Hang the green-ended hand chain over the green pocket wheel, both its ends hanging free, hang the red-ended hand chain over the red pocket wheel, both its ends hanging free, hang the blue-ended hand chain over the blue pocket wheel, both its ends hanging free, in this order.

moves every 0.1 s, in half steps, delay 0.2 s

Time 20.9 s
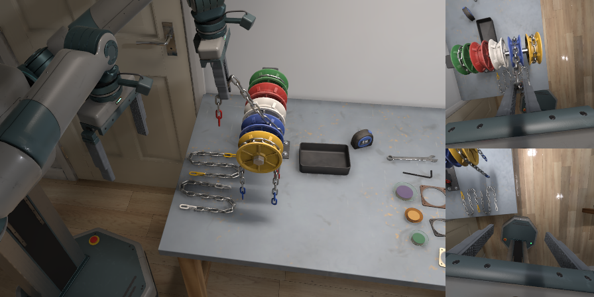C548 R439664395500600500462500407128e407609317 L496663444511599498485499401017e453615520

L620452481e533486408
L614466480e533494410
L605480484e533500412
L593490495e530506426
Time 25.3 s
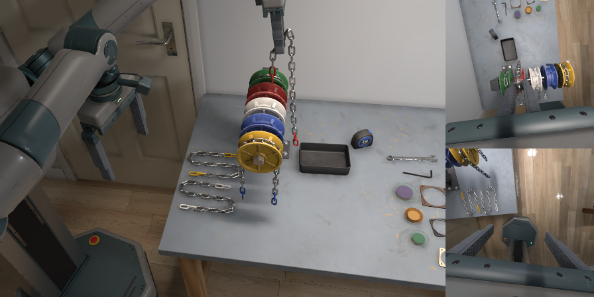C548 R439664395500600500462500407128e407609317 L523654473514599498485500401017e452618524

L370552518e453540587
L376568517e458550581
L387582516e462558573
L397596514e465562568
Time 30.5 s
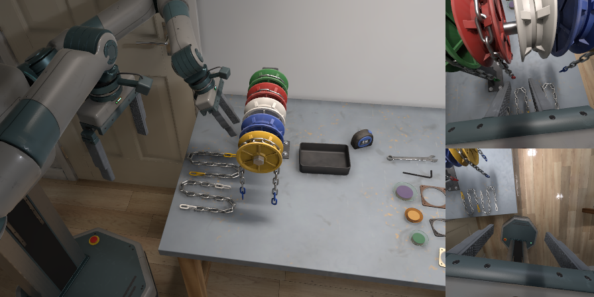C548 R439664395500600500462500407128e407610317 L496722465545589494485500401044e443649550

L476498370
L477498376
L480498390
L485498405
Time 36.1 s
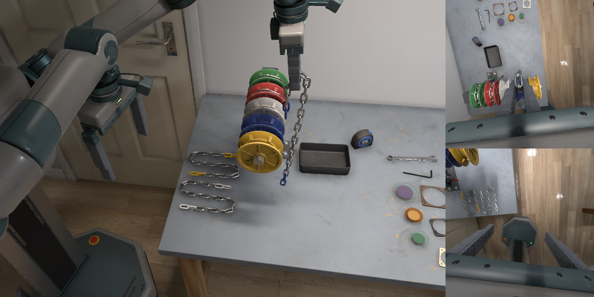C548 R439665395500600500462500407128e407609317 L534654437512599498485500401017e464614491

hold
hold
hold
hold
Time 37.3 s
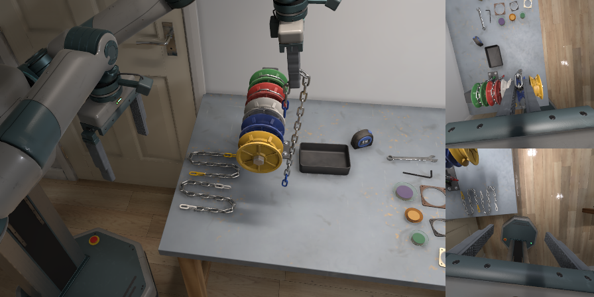C548 R439665395500600500462500407128e407609317 L533654438512599498485500401017e463614492

hold
hold
hold
hold
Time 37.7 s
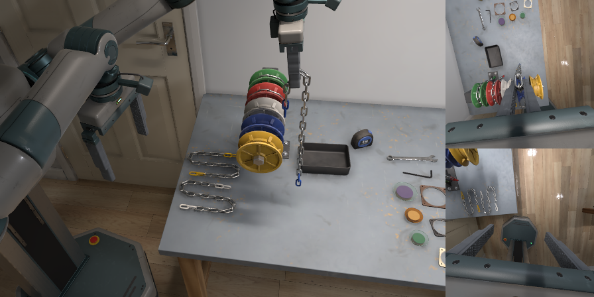C548 R439665395500600500462500407128e407609317 L534654438512599498485500401017e463614492

hold
hold
L482494501
L466492503
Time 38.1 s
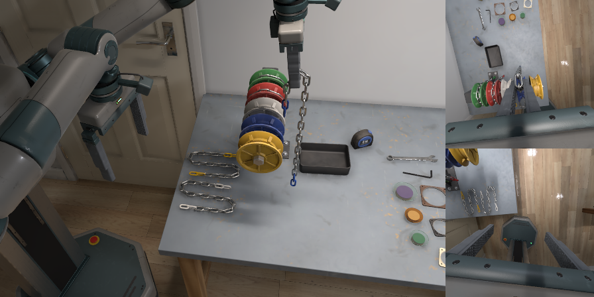C548 R439665395500600500462500407128e407609317 L533654438512599498485500401017e463614492

L441490510500500498500
L421492512e480492559
L398498517e474494574
L380508517e470498580
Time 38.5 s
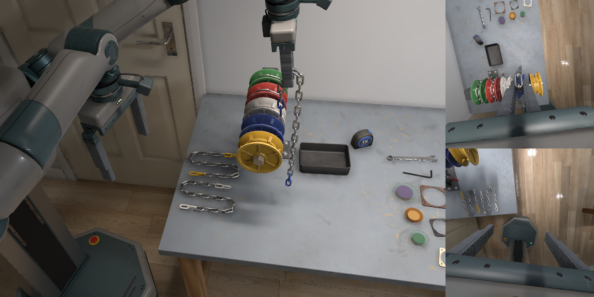C548 R439665395500600500462500407128e407609317 L527653439513599498485500401017e461614499

L370524518e472508584
L366538518e472516582
L370554518e476524576
L376568517e481530571
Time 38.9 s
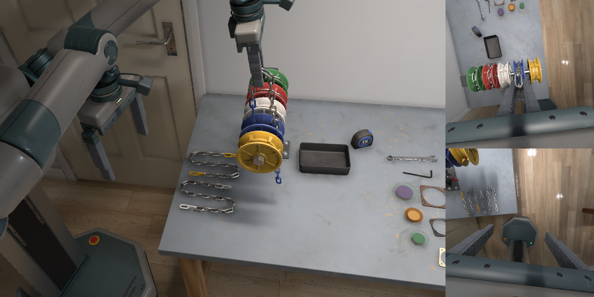C548 R439664395500600500462500407128e407609317 L508657442514599498485501401017e456614513

L387582516e485536563
L399594515500500502500e490540555
L413608512500500500500e494546548
L427618511498500496500e497550542
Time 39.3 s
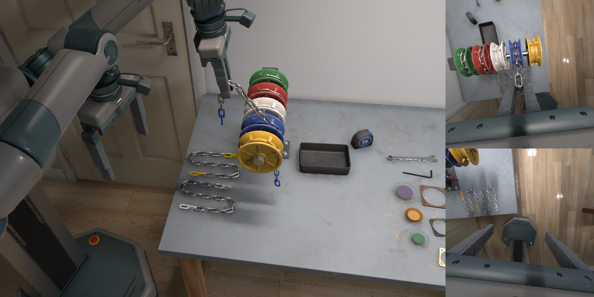C548 R439664395500600500462500407128e407609317 L489669445514599498485500401017e452619525

L445626506498500494500e503554534
L466630503497500490500e508556527
L488632501497500486500e513560519
L508634497495500480500e517562511
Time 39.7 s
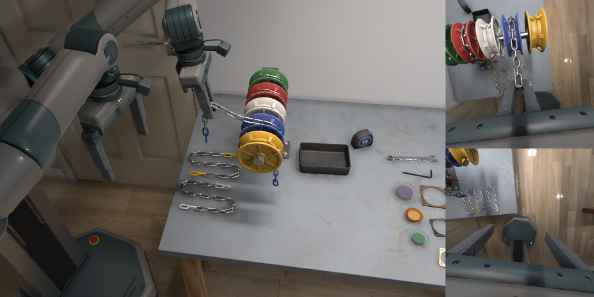C548 R439664395500600500462500407128e407609317 L480689446518598498486501401017e452627531

L531630494496500476500e520562503
L553622490494502471500e522562498
L575606488495502466500
L591590485493502461500
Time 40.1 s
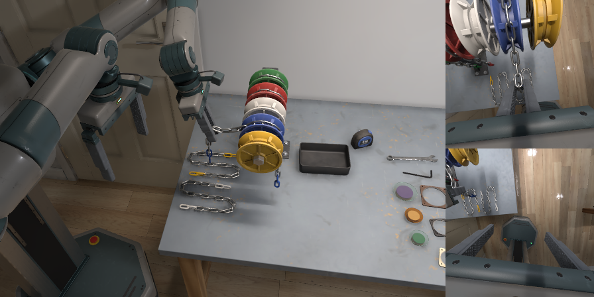C548 R439665395500600500462500407128e407610317 L484711446529596496486501401017e455636532

L594564483493500459500
L587542484495500464500
L571520487494500469500
L553508490496500476527
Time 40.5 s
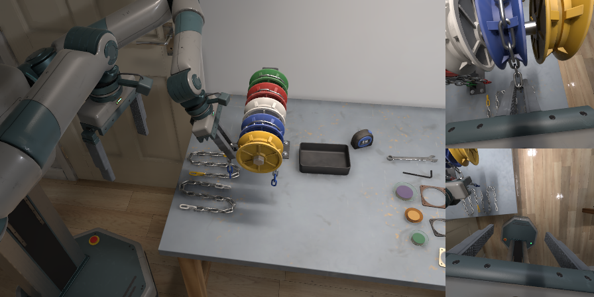C548 R439665395500600500462500407128e407609317 L499724444548588493485500401017e459645530

L533500494
hold
hold
hold
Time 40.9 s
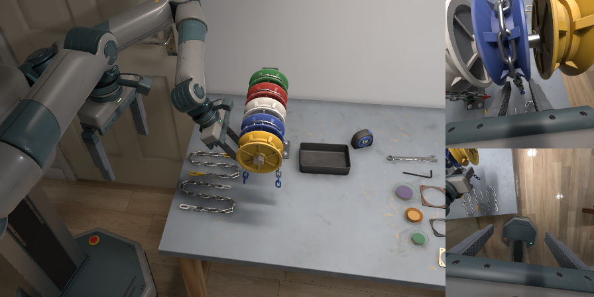C548 R439664395500600500462500407128e407609317 L506725443556582492486500401044e460648530

hold
hold
hold
L498498500
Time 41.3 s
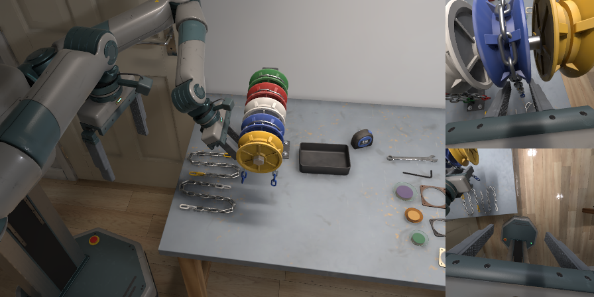C548 R439664395500600500462500407128e407609317 L506725443557582492485500401044e460648530

L500500500
hold
hold
hold
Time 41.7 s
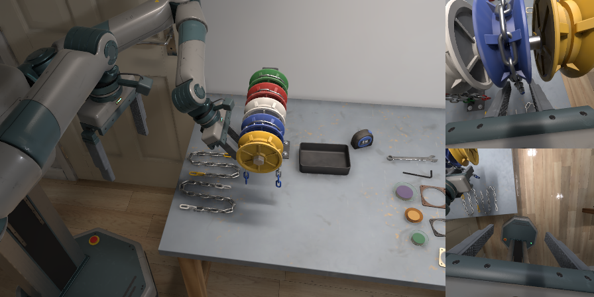C548 R439664395500600500462500407128e407609317 L507725443557582492485500401044e460648530

hold
hold
hold
hold
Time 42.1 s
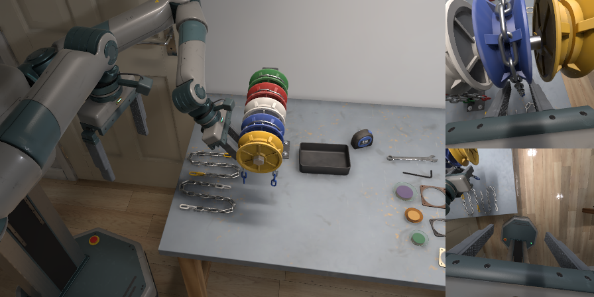C548 R439665395500600500462500407128e407609317 L507726443557582492485500401044e460648530

hold
hold
hold
hold
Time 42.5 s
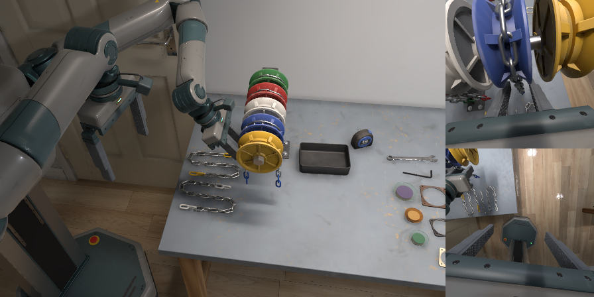C548 R439664395500600500462500407128e407609317 L507726443557582492485500401044e460648530

hold
hold
hold
hold
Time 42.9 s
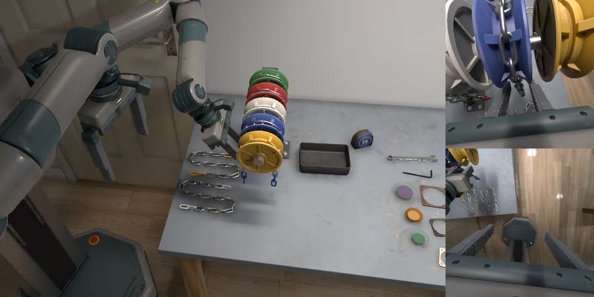C548 R439664395500600500462500407128e407609317 L507726443557582492485500401044e460648530

L476486500502500506500e498484500
L454474505503500514500e494474502
L429450509504500524500e485456507
L417430512506500533540
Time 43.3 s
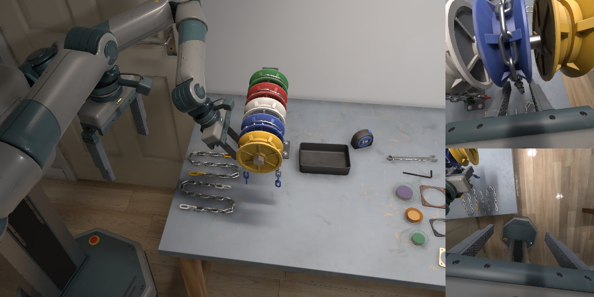C548 R439665395500600500462500407128e407609317 L504724443554584492485500401044e459646530

L413410512507500539540
L413398512507500543540
L417390510507500543540
L421384508507502543536
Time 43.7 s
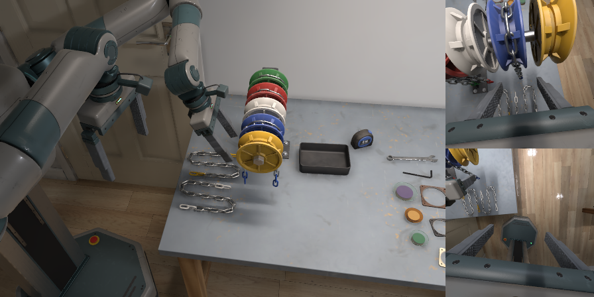C548 R439664395500600500462500407128e407610317 L491712445538592495485500401092e456638532

L429384507507502541500e487442489
L435388507507500539500e489444483
L445402506505500534500e491452483
L456420503504500526500
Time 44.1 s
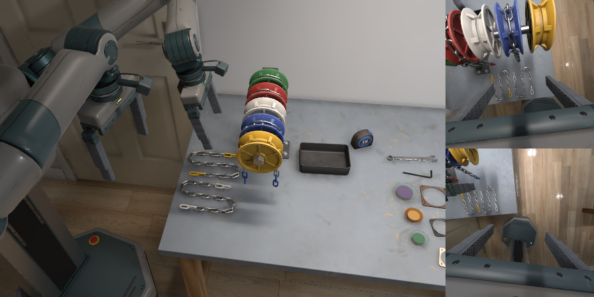C548 R439664395500600500462500407128e407609317 L480694447516599498485500401128e453629531

L472446502503500518500
hold
hold
hold
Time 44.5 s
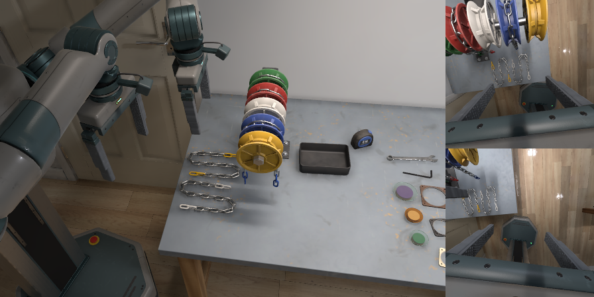C548 R439665395500600500462500407128e407609317 L475684447504600499485500401128e452624530

L496498498
hold
hold
hold
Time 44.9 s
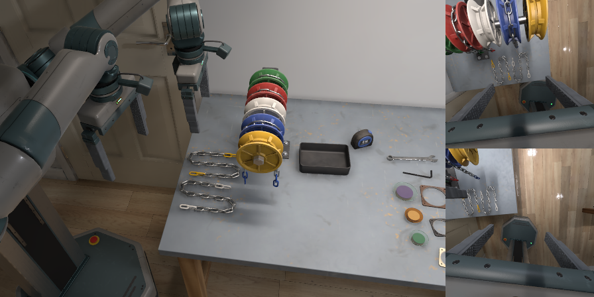C548 R439664395500600500462500407128e407609317 L475684447504600500485500401128e452624529

hold
hold
hold
hold
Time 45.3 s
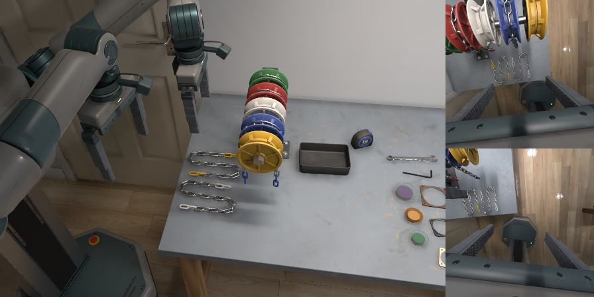C548 R439664395500600500462500407128e407609317 L475684447504600500485500401128e452624529

hold
hold
hold
hold
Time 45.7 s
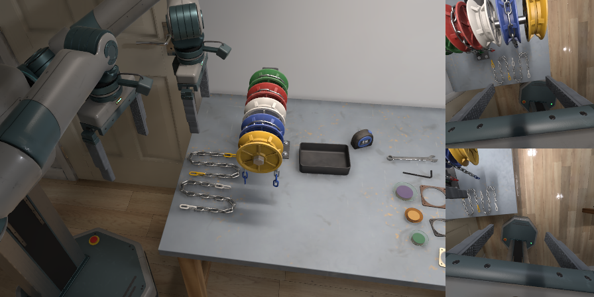C548 R439664395500600500462500407128e407609317 L475684447504600500485500401128e452624529

done
